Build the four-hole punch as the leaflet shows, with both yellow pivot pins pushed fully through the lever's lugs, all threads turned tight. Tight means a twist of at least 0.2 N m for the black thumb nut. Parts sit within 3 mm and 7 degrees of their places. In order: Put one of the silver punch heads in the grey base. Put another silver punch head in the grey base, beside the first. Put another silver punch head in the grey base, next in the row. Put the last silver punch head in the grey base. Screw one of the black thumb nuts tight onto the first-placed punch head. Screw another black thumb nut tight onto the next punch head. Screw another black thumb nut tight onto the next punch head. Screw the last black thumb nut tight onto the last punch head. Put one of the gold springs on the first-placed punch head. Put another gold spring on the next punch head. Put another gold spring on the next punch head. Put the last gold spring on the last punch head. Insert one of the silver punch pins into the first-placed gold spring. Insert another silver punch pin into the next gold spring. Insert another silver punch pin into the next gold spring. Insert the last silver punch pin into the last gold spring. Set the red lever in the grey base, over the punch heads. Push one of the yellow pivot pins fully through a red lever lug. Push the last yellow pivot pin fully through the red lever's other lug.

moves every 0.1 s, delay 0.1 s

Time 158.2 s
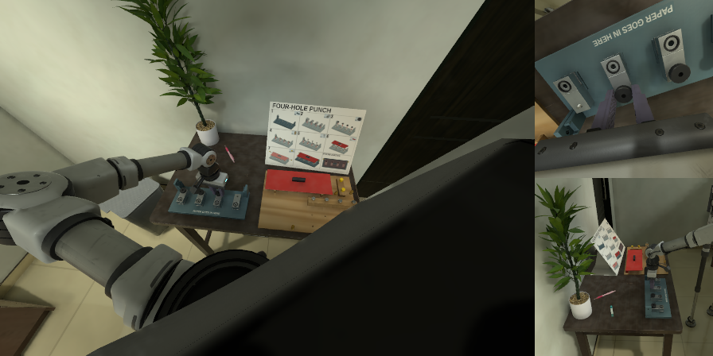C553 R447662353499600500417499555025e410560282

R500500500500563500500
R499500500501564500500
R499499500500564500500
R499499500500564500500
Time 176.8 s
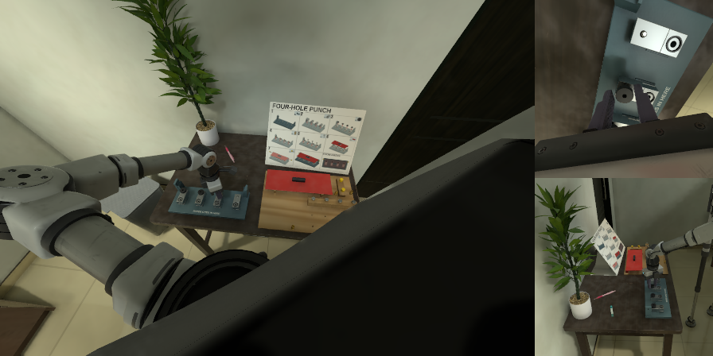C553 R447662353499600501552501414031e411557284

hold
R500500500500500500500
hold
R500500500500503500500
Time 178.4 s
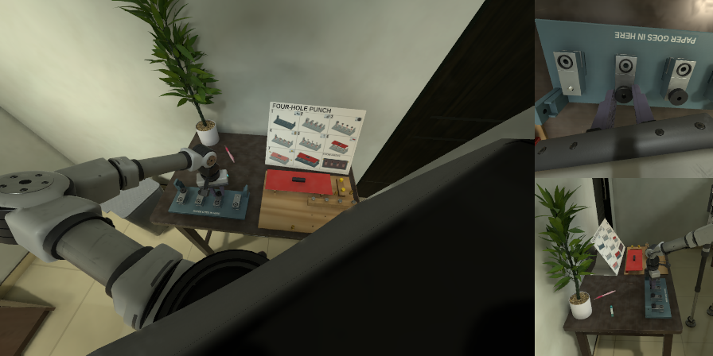C553 R447667352499600501401499513025e409564282

R500500501500564500500
R500500501500564500500
R500500501500564500500
R500500501500564500500
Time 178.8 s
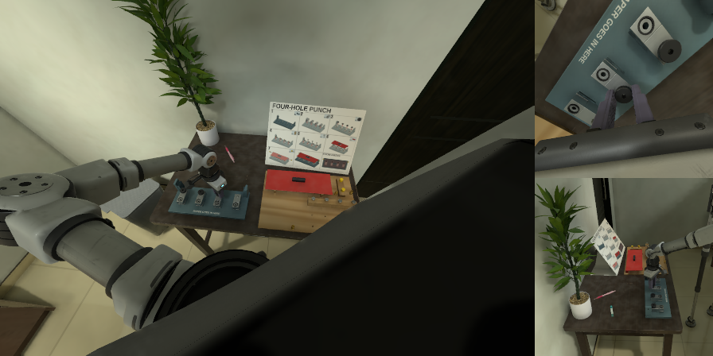C553 R447667352499600501440499580025e409565282

R500500501500564500500
R500500501500563500500
R500500501500563500500
R500500501500564500500
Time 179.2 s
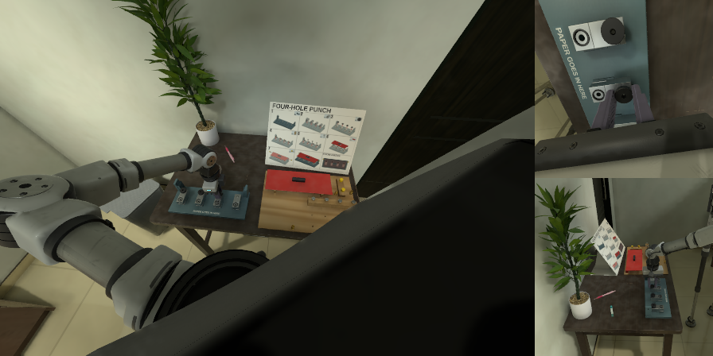C553 R447663353499600501523499597025e409562282

R500500501500564500500
R500500501500564500500
R500500501500564500500
R500500501500562500500
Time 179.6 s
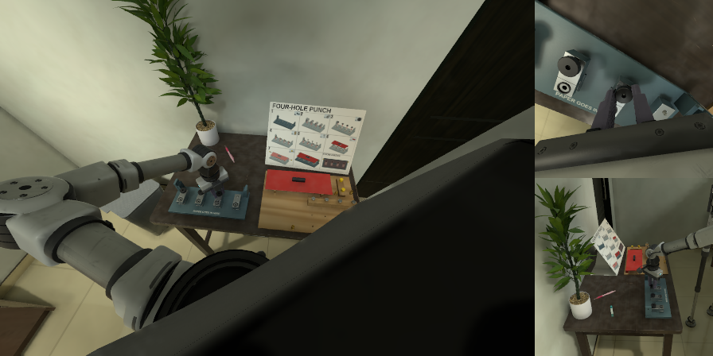C553 R447663353499600501595500532025e409562281

R500500501500555500500
R500499501500545500500
R500499501500527500500
hold
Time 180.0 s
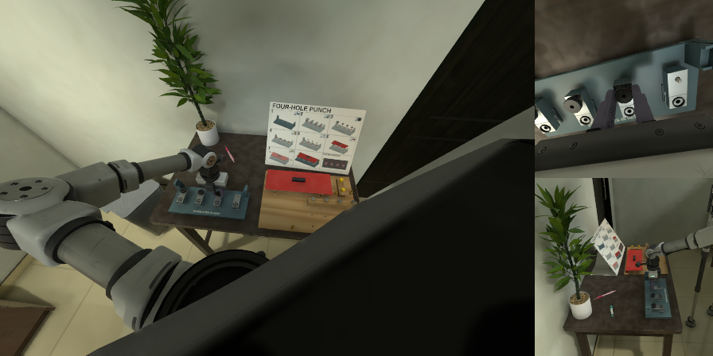C553 R447663353500600501598501481025e409562281

hold
hold
R500499501500500500510
R500499501500500500506
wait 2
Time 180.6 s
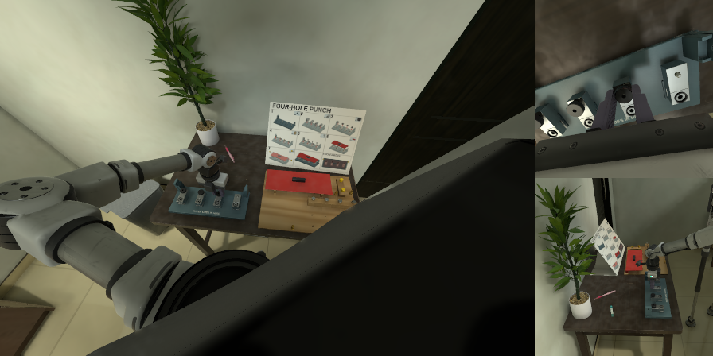C553 R447663353499600501598501479034e409562282

R500500499500490500500
R500500499500475500500
R500500500500459500500
R500500500500446500500
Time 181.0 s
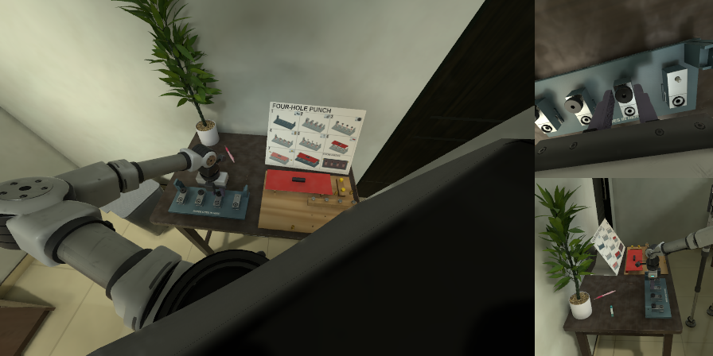C553 R447662353499600501600501501031e409562281

R500501500500439500500
R500501500500437500500
R500500500500436500500
R500499500500436500500
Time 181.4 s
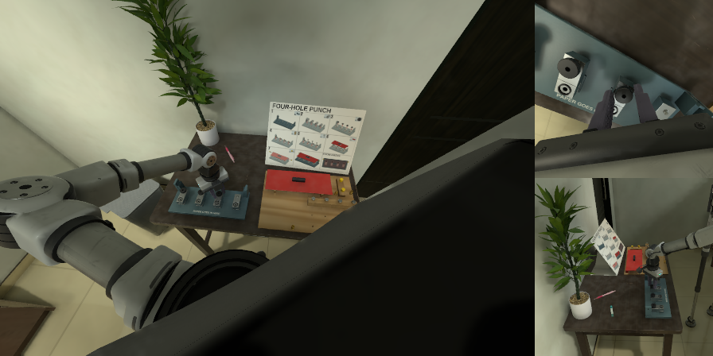C553 R447663353499600501556500583031e409562282

R500500500500436500500
R500500500500437500500
R500500500500437500500
R500500500501437500500
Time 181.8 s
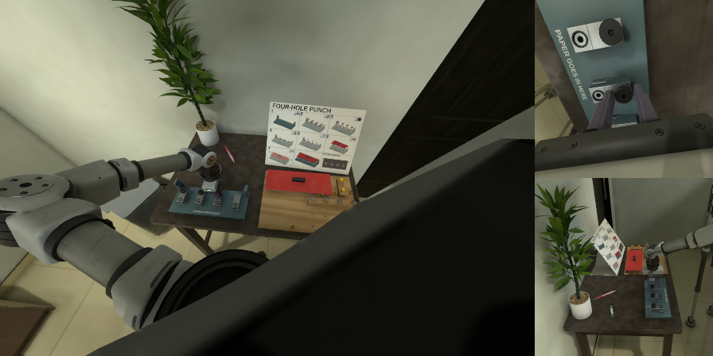C553 R447663353499600500471499596031e410561282

R500500500501436500500
R500500500500436500500
R500500500500436500500
R500500500500437500500
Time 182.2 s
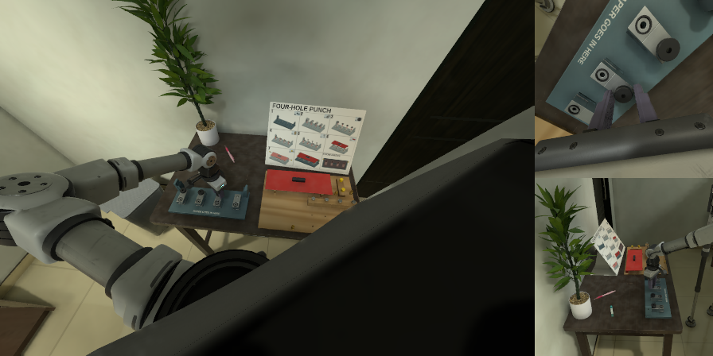C553 R447663353499600501407499537031e410560283

R500500500500437500500
R500500500500436500500
R500500500500436500500
R500500500500436500500e500501500
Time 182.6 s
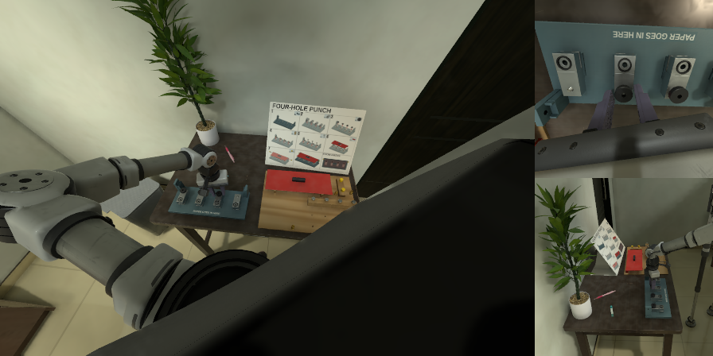C553 R447663353499600501413499451031e410559283

R500500500500436500500
R500500500501436500500
R500500500501437500500
R500500500500437500500
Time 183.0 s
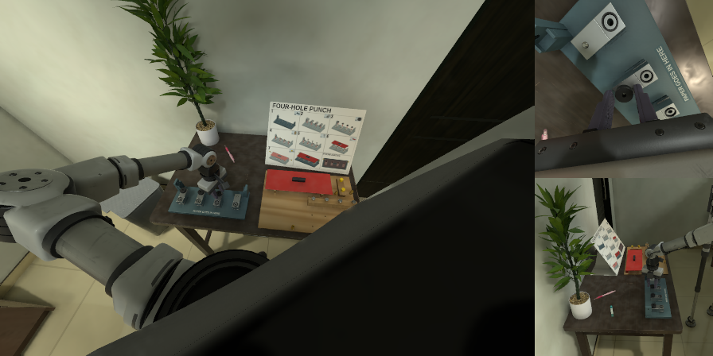C553 R447662353499600501483501401031e410558283

R500500500500441500500
R500500500500449500500
R500500500500464500486
R500500500500482500500
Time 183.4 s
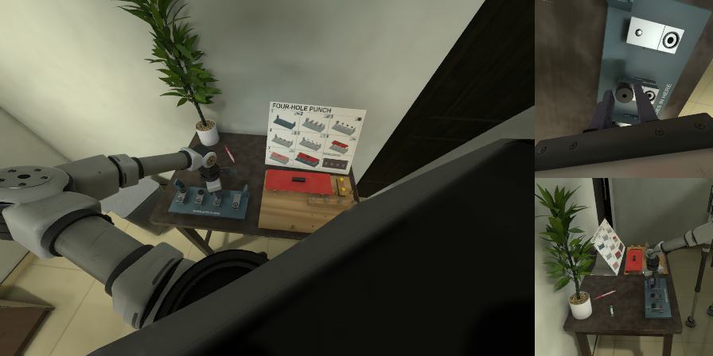C553 R447662353499600501547501412031e411557283

hold
hold
hold
hold
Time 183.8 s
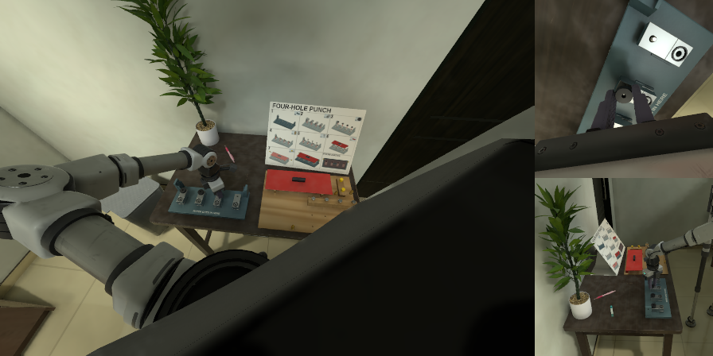C553 R447662353499600501555501417025e411557284

R500500500500509500500
R500500500500525500490
R500500500500541500500
R500500500500554500500
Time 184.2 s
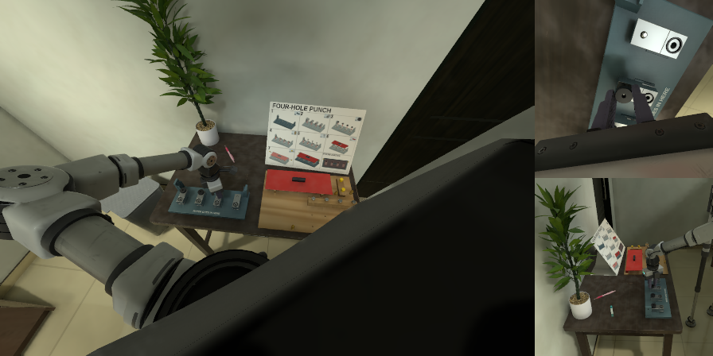C553 R447662353499600501518501402025e411558283

R500500501500561500500
R500500501500563500500
R500500501500563500500
R500500501500564500500
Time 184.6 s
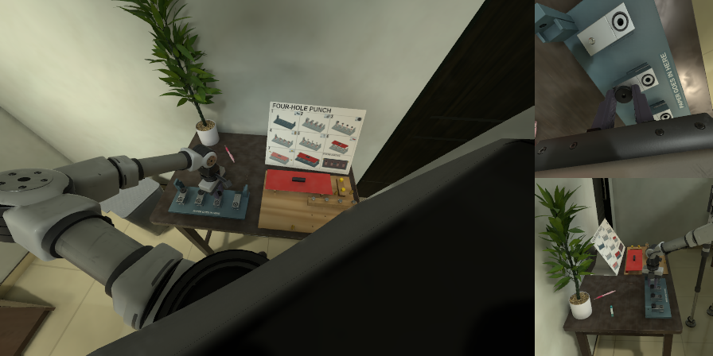C553 R447667352499600501435500424025e410563283

R500500501500564500500
R500500501500564500500
R500500501500563500500
R500500501500563500500
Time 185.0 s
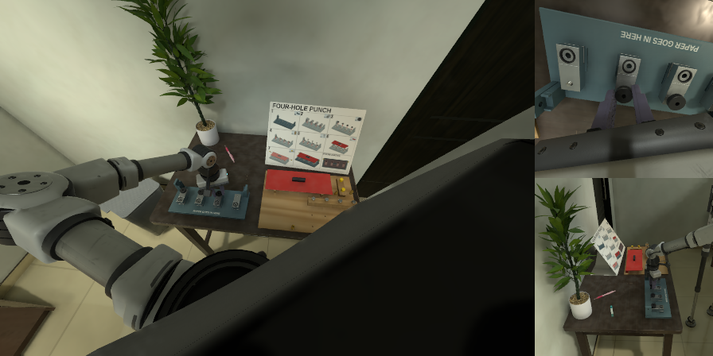C553 R447667352500600501400500492025e409564282

R500500501500564501500
R500500501500564501500
R500500501500564501500
R500500501500564500500
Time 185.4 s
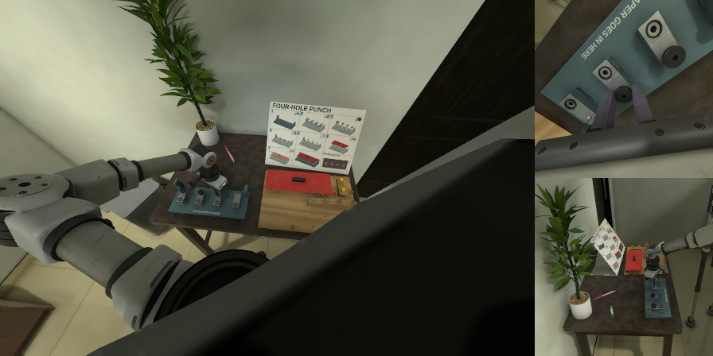C553 R447663353499600500431499572025e410561282

R500500501500564500500
R500500501500563500500
R500500501500563500500
R500500501500564500500
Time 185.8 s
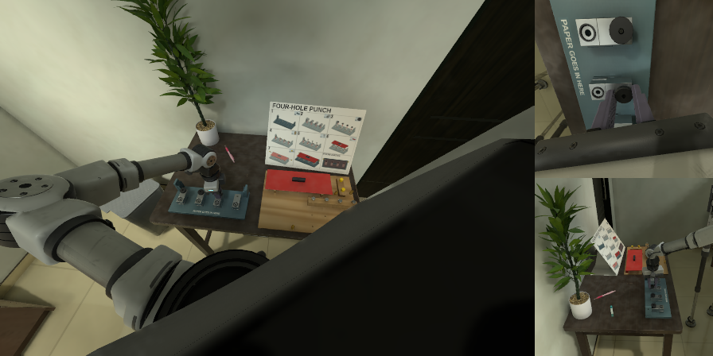C553 R447663353499600500523500597025e409561282

R500500501500564500500
R500500501500564500500
R500500501500564500500
R500500501500564500500
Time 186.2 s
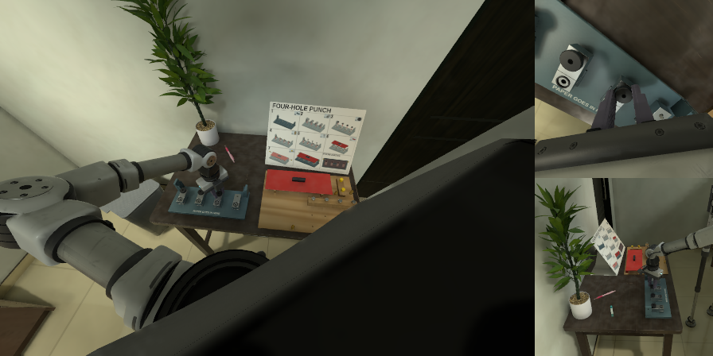C553 R447663353499600501585500552025e409562282

R500500501500559500500
R500500501500551500500
R500500501500536500500
R500500501500518500500
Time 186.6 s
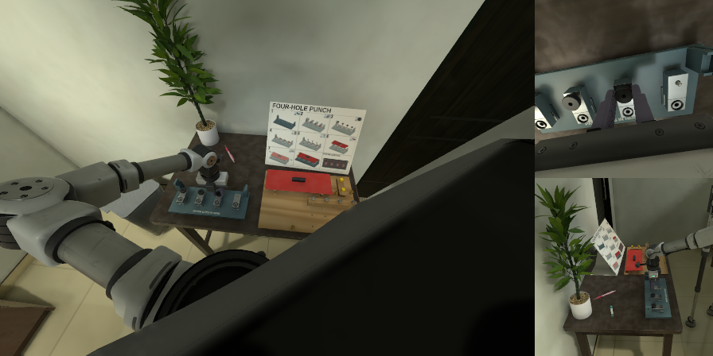C553 R447667352499600501599501484025e409567281

hold
hold
R500500501500499500510
R500500501500499500506
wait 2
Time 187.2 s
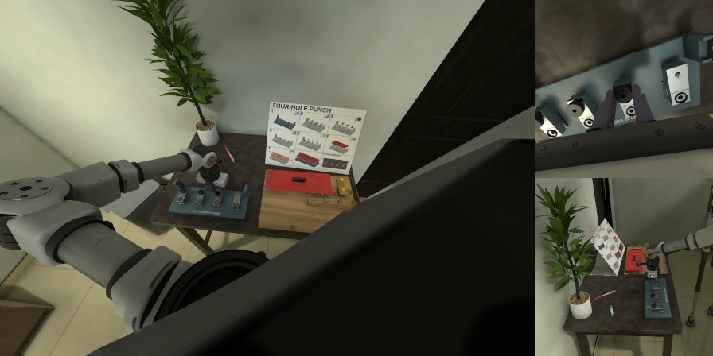C553 R447667352499600501598501479025e409567281

hold
hold
R500500499500497500500
R500500499500484500500
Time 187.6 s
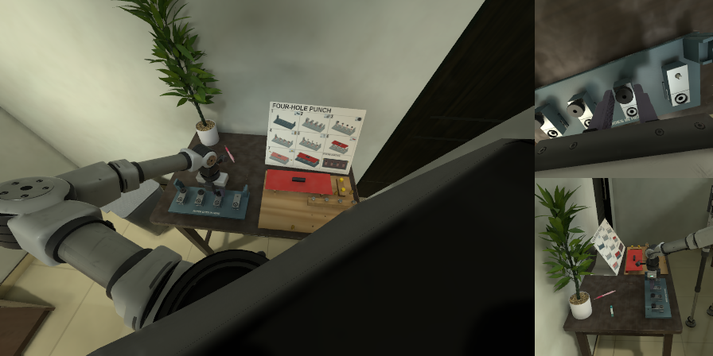C553 R447663353499600501599501483031e409562282

R500500500500467500500
R500500500500451500500
R500500500500442500500
R500500500500438500500
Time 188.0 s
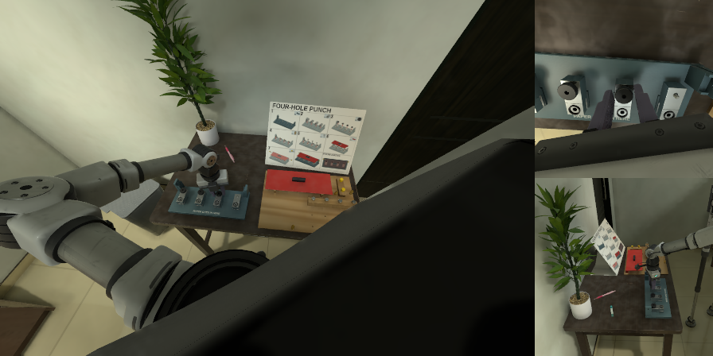C553 R447663353499600501586501550031e409562282

R500500500500437500500
R500500500501436500500
R500500500501436500500
R500500500500436499500
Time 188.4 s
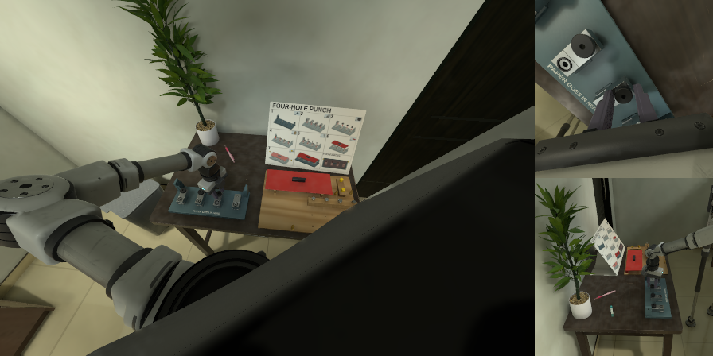C553 R447663353499600501515499599031e409561282

R500500500500437499500
R500500500500437500500
R500500500500437500500
R500500500500436500500
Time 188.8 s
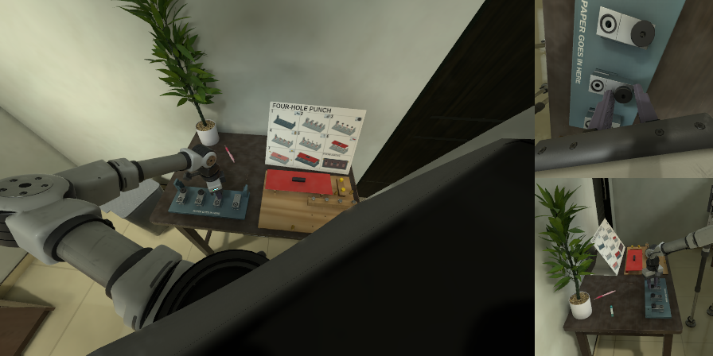C553 R447663353499600501433499574031e410561282

R500500500500436500500
R500500500500436500500
R500500500500436500500
R500500500500437500500
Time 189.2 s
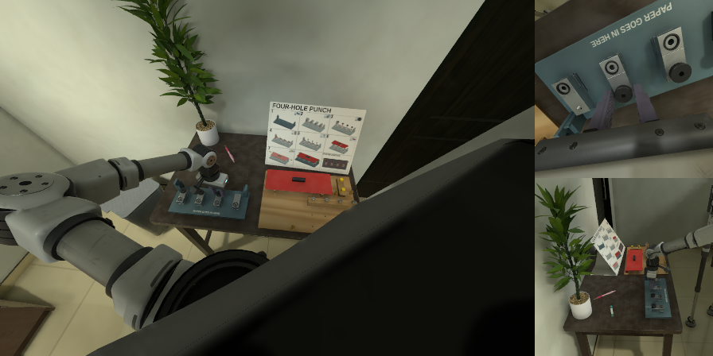C553 R447663353499600501400499494031e410560282

R500500500500437500500
R500500500500436500500
R500500500500436500500
R500500500500436500500
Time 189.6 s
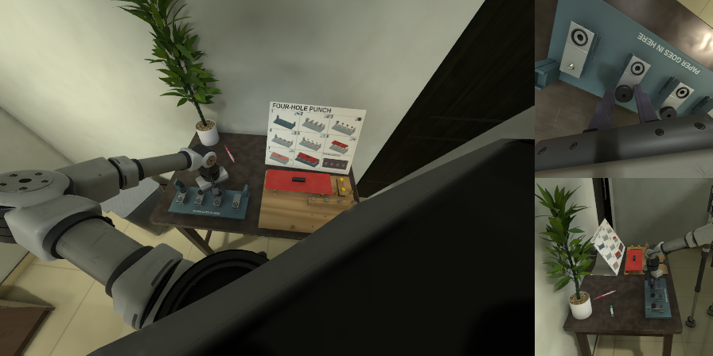C553 R447663353499600501442500418031e410559283

R500500500500437500500e500500500
R500500500500437500500
R500500499500438500500
R500500499500445500500
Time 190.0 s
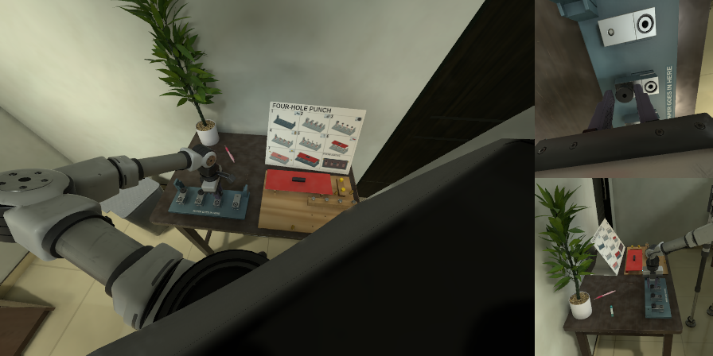C553 R447663353499600501526501403031e410558283

R500500500500455500486
R500500501500473500500
hold
R500500500
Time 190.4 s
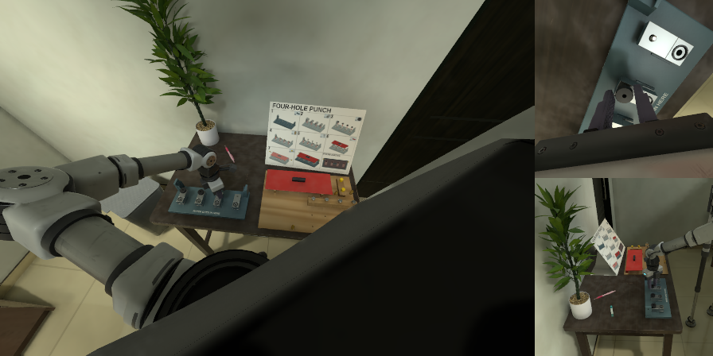C553 R447663353500600501555501416025e411558283

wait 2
R500500500500502500500
R500500501500515500500
R500500501500531500500
R500500501500547500500
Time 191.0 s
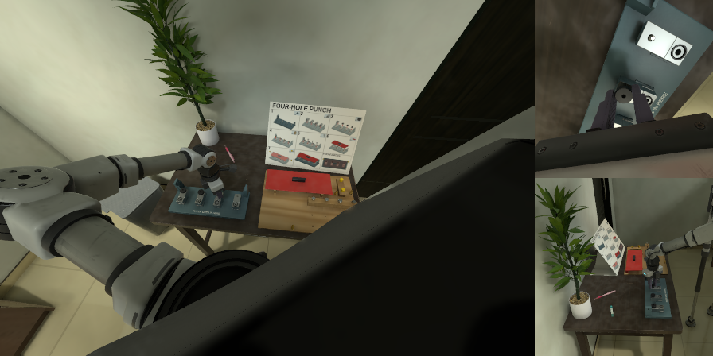C553 R447663353500600501543501410025e411558283

R500500501500556500500
R500500501500560500500
R500500501500561500500
R500500501500561500500
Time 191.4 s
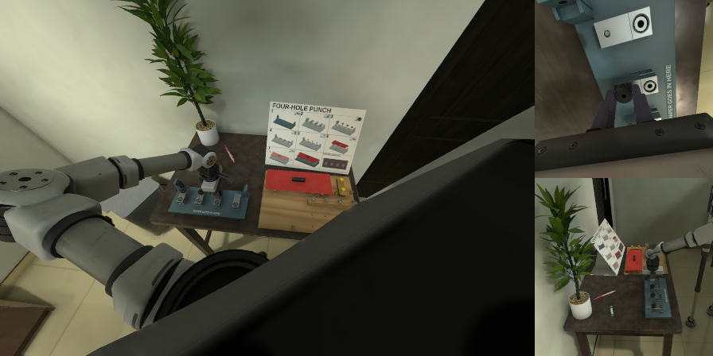C553 R447667352499600500468500405025e410563283

R500500501500561500500
R500500501500561500500
R500500501500561500500
R500500501500561500500
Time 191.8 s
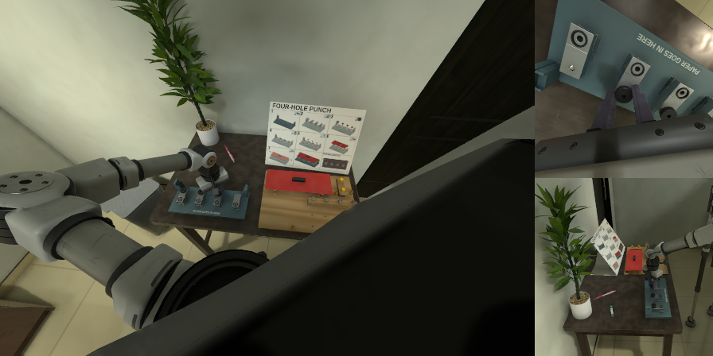C553 R447667352499600500404499471025e409564282

R500500501500561500500
R500500501500561500500
R500500501500561500500
R500500501500561500500
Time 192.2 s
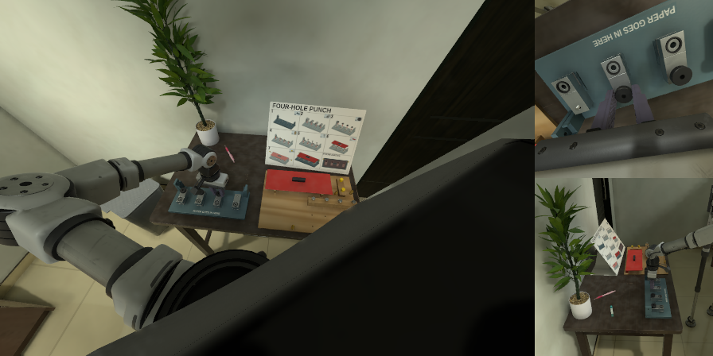C553 R447667352499600500415499552025e409565282

R500500501500561500500
R500500501500561500500
R500500501500560500500
R500500501500556500500
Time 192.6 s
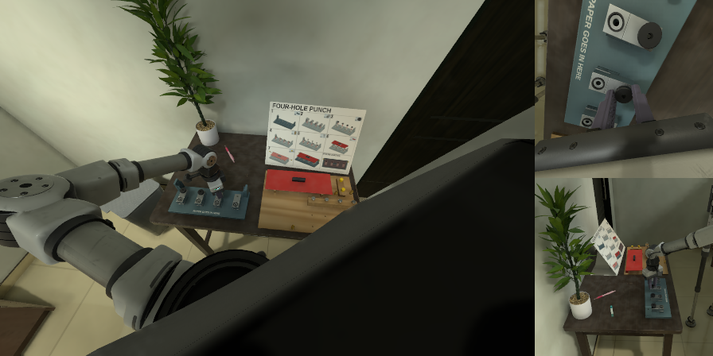C553 R447663353499600501482499598025e409562282

R500500501500550500500
R500500501500539500500
R500500501500529500500
R500500501500523500500
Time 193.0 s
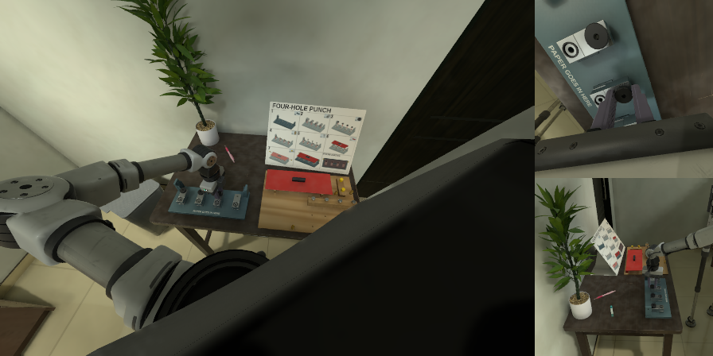C553 R447667352499600501534500594025e409566282

R500500501500522500500
R500500501500522500500
R500500501500521500500
R501500500500518500500
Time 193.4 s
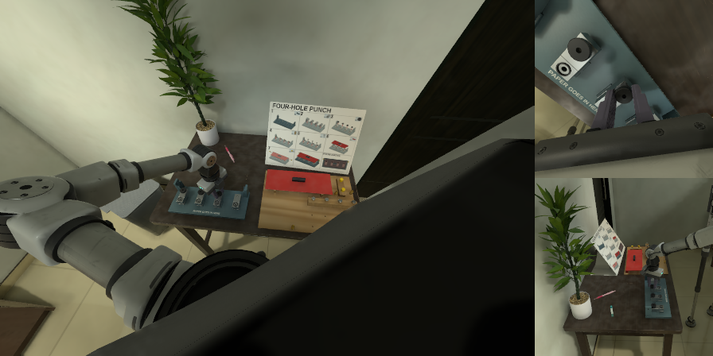C553 R447663353499600501560500580025e409562282

R501500500500514500500
R500500500500509500490
hold
hold
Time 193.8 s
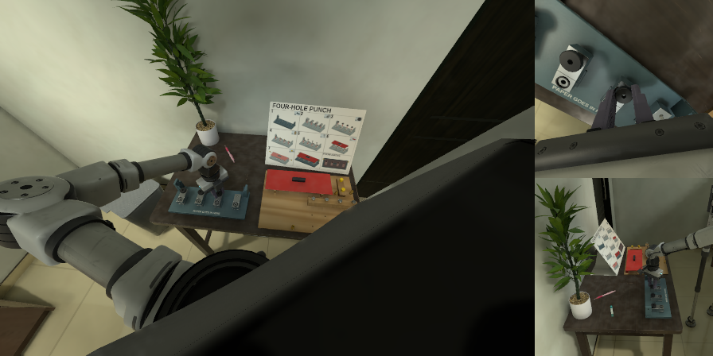C553 R447663353499600501573500569024e409562282

hold
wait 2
R500500500500508500500
R500500500500516500500
R501500500500520500500
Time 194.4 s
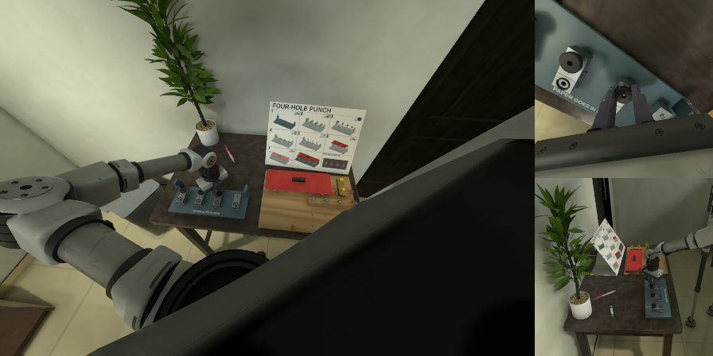C553 R447663353499600501577500563024e409562282

R500500500500521500500
R500500500500522500500
R500500500500521500500
R500500500500515500500
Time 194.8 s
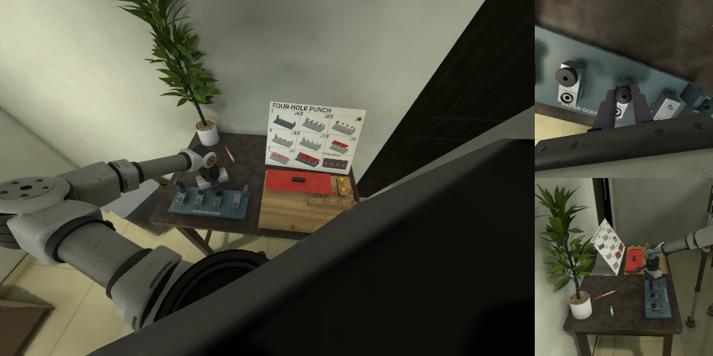C553 R447663353499600501593500537024e409562282

R500500500500509500500
R500500500500506500500
R500500500500506500500
R500500500500506500500
